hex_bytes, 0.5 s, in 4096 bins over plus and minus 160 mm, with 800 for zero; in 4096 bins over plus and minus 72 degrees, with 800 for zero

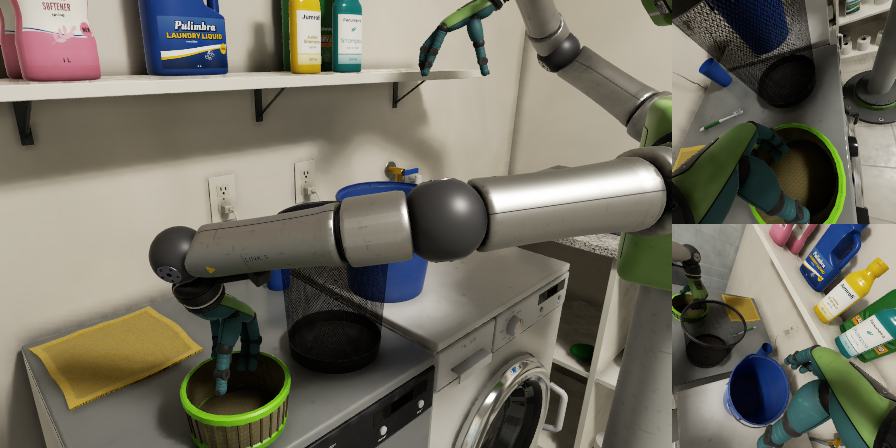R 239 25 1006, 0 100 0, -99 0 12, 96, tips 15 -12 123, 21 106 124, 4 106 125, -13 107 122, -28 104 102. L -147 448 605, 5 97 -24, -28 -22 -93, 68, tips 15 8 124, 21 -77 125, 4 -74 125, -11 -44 112, -20 -39 94. Camera 544, 0 33 94, 100 0 0

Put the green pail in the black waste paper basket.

8008008008008008000008008008008008008008008008008008008008008008007BF779A43800800800493800800800800800800800800800800800800800800800
